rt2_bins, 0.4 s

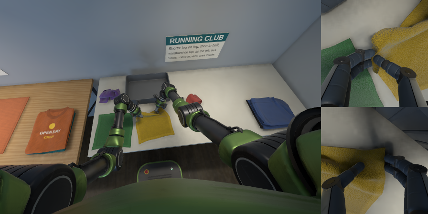R 584 -64 818, 1 -1 -100, 60 -80 1, 39, tips 0 -29 145, 12 28 147, -12 28 147. L 526 124 860, 14 0 -99, -50 -86 -7, 0, tips 0 6 141, 12 -8 144, -12 -9 144. Base. Camera 100 -7 1740, 48 -5 -88, -11 -99 0

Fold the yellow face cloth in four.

0 127 130 127 128 128 128 255 128 151 118 128 110 122 128 110 122 128 128 128 128 128 128 255 128 128 128 128 128 128 128 128 128 128 128 128
